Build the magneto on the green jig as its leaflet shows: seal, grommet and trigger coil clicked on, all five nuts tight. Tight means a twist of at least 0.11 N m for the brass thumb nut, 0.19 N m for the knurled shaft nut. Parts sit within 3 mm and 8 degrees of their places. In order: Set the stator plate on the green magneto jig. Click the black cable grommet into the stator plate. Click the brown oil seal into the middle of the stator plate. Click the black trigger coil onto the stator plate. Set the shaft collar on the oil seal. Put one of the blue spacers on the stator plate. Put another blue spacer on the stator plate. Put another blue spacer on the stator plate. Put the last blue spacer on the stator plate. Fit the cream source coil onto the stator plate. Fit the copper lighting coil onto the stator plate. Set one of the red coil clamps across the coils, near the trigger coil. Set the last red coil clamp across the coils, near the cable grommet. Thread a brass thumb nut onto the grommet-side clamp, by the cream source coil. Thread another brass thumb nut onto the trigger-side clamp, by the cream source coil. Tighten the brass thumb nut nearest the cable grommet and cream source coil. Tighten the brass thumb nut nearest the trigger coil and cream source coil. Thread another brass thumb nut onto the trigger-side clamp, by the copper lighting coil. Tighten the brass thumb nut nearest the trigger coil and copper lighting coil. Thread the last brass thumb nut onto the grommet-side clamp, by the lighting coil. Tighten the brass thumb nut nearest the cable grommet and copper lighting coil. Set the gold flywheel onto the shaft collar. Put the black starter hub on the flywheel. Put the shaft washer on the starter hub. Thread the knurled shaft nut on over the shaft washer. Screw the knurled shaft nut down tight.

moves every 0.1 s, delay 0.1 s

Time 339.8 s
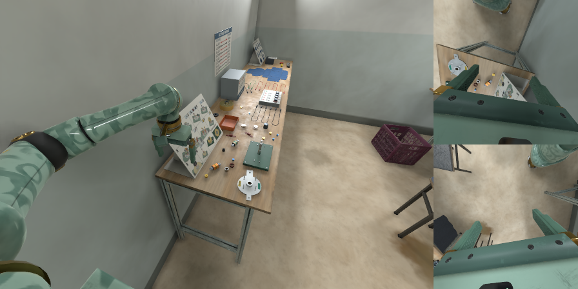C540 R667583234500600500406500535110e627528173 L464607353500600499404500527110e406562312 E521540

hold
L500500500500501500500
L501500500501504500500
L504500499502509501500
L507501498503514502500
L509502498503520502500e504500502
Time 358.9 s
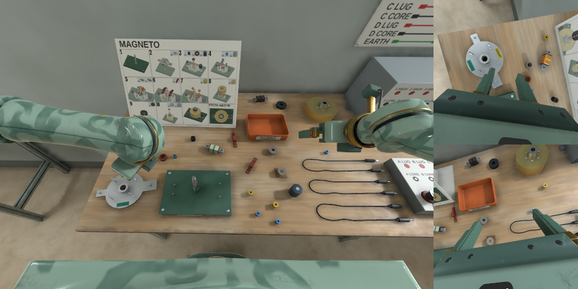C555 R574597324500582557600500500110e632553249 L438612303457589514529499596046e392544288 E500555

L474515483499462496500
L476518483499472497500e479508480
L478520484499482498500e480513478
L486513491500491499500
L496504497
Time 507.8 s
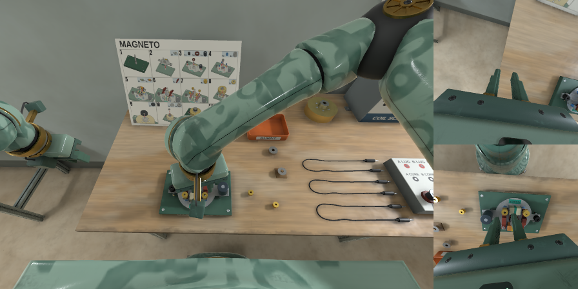C555 R490608285500600500404500472024e554524304 L404606307500597526600500501024e361539236 E500555

B507484500
B511472500
B513466500
B513469500
B508482500
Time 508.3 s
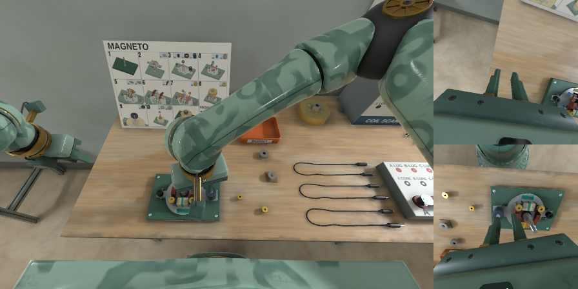C555 R490608285500600500404500472024e554524305 L403605307499597526600500501024e362539236 E500555

hold
hold
hold
hold
hold
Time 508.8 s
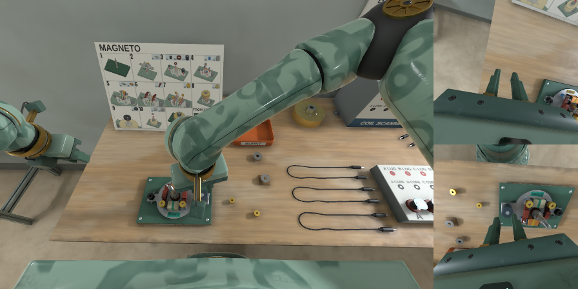C555 R490608285500600500404500472024e554524304 L404606307500597526600500501024e361539236 E500555

hold
R500500499500497500509
R505502499500479500500
R509505500500460500500
R510506500500452500500
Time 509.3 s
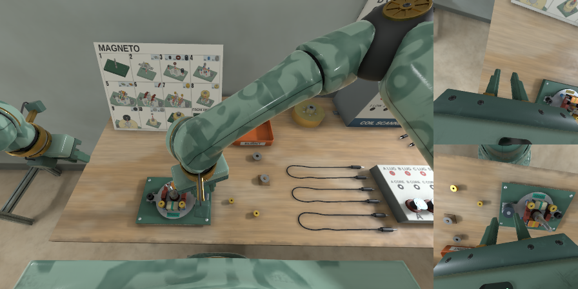C555 R492609285500600500413500451033e557527305 L404606307500597526600500501024e361539236 E500555

R509506499500451500500
R508506499500452500500
R509505499500452500500e513518500
R509505499500452500500
R509505499501451500500
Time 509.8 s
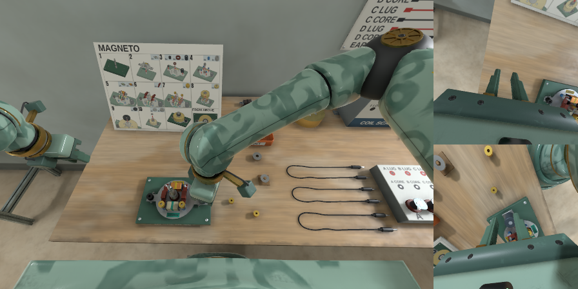C555 R496612285500600500488500401033e564537305 L404606307500597526600500501024e361539236 E500555

R508505499501451500500
R507505499500451500500
R507505500500451500500
R507505499500451500500e511516497
R507504499500451500500
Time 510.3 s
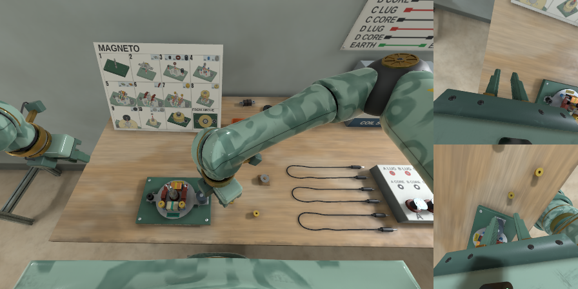C555 R500615285500600500574500432033e569544304 L404606307500597526600500501024e361539236 E500555

R507504500500452500500
R506504500500452500500
R506504499500451500500
R506504499500451500500
R507505499500453500500
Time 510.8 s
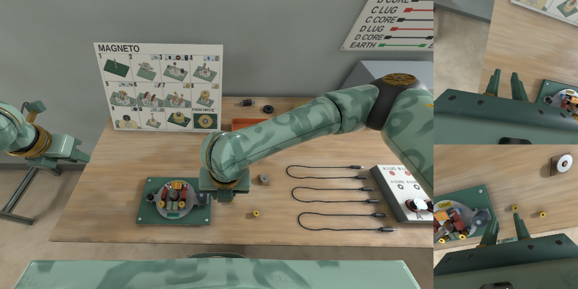C555 R504618285500600500598500520033e574550302 L404606307500597526600500501024e361539236 E500555

R513511499500459500500e516517493
R518515499500469501500
R513510499500482501500
hold
R500500500
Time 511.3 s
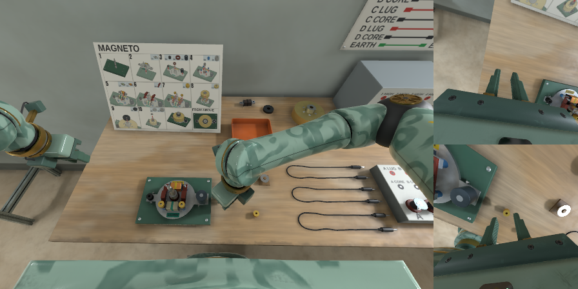C555 R510623285500600500571500570033e580556299 L404606307500597526600500501024e361539236 E500555

hold
R500502500
R500510501
R499519501
R499519501
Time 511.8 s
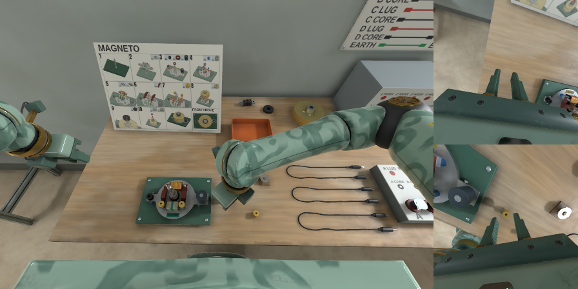C555 R510626285500600500572500570033e580560298 L404606307500597526600500501024e361539236 E500555

R500515501
R501510500
R501505499
R500503499
R500503499500500499500
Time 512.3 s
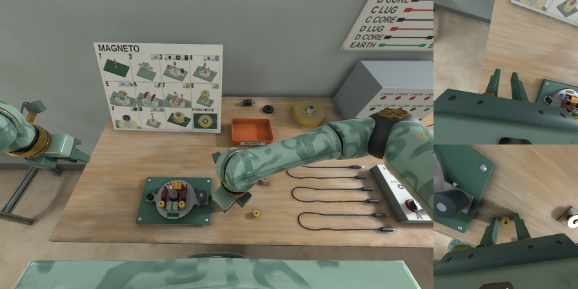C555 R510632286500600500572500570033e580562297 L404606307500597526600500501024e361539236 E500555

hold
hold
R501497499
R501491499
R500491500500500500500
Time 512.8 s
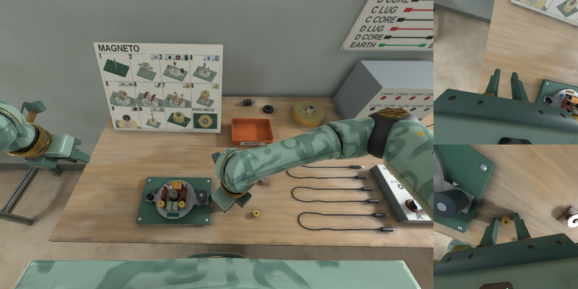C555 R510631285500600500572500570033e580561297 L404606307500597526600500501024e361539235 E500555

hold
hold
R500500500500500500467
hold
hold
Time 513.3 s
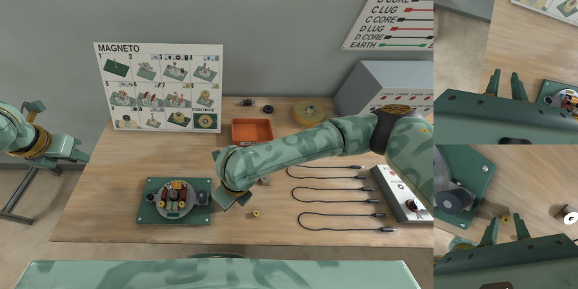C555 R510629285500600500572500570017e580560298 L404606307500597526600500501024e361539235 E500555

hold
hold
hold
R497481500500492500500
R493463501500483500500
R482460504500475500500
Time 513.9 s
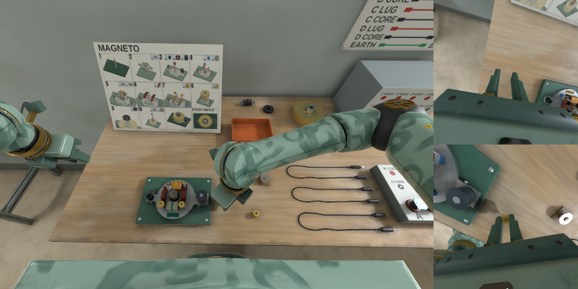C555 R508621286500600500562500578015e579555300 L404606307500597526600500501024e361539235 E500555

R470466506500470500500
R461474508500469500500e463491508
R456483510500469500500
R454492510500469500500
R456498510500469501500
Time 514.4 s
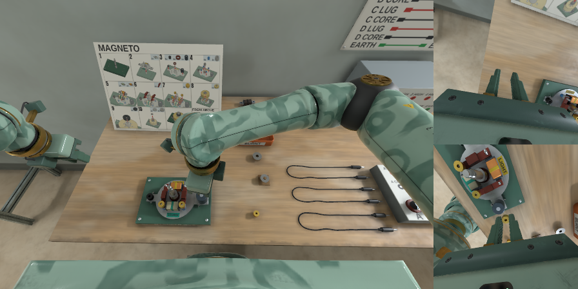C555 R487609290501600500507500600015e558550303 L404606307500597526600500501024e361539236 E500555

R465508508500473501500
R475515506501479501500
R487512503501488501500
hold
hold
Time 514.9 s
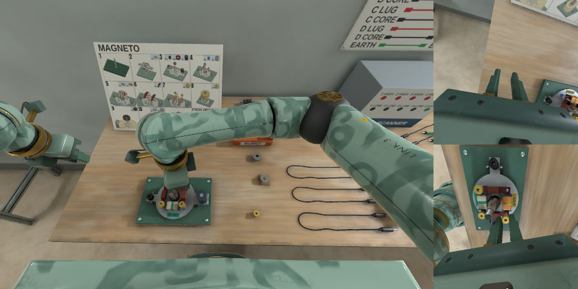C555 R475613293500600500475500597015e547556301 L404606307500597526600500501024e361539236 E500555

hold
hold
hold
R501503501
R501506501
R501507500
